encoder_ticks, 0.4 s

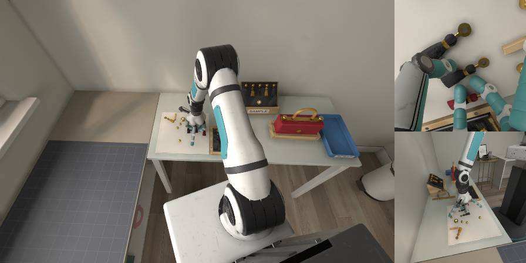R joints 5 58 95 0 28 98, 601 -47 21, 0 0 -100, -23 -97 0, 28, tips 0 -22 146, 112 -36 130, 13 18 146, -13 18 146, -112 -37 130. Torso joints 750. Camera 10 162 924, 52 -19 -83, -34 -94 0
2105,2704,3124,2046,2364,3167,28,0,-22,146,112,-36,130,13,18,146,-13,18,146,-112,-37,130,750

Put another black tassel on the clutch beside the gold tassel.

2105,2704,3124,2045,2363,3168,16,0,-15,146,113,-36,130,9,12,146,-9,13,146,-112,-37,130,750
